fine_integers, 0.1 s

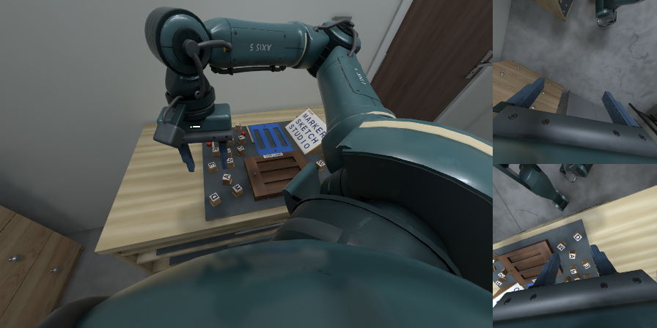R 312 -177 187, 0 0 -100, 64 77 0, 58. L 349 431 147, 1 -1 -100, -95 30 -1, 110. Base. Head -46 46. Camera 85 -58 434, 48 -50 -72, -72 -69 0
31177,-17673,18660,-10626,-29550,-15,5834,34874,43080,14691,-18549,25268,-204,11000,0,0,0,-8059,7983

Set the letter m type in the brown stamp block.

31094,-18817,18715,-16584,-26701,-154,4361,34875,43086,14720,-18549,25264,-205,11000,-8,-12,0,-8038,7980
